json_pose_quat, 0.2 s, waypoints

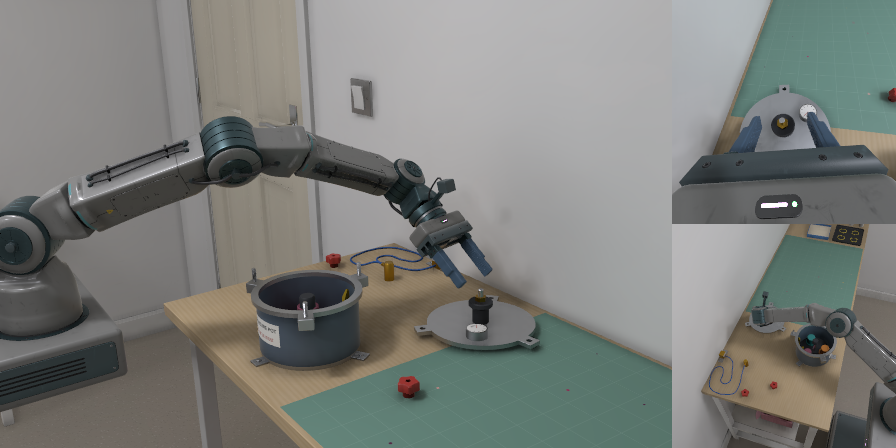R 752 -353 104, 15 -74 -66, -98 -20 0, 66. Camera -119 -1379 645, 48 82 -31, 86 -51 -5
{"arm": {"position": [0.752, -0.353, 0.104], "rotation": [0.264, 0.706, -0.573, 0.321], "gripper": 0.066}}

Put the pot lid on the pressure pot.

{"arm": {"position": [0.756, -0.355, 0.094], "rotation": [0.263, 0.705, -0.572, 0.327]}}
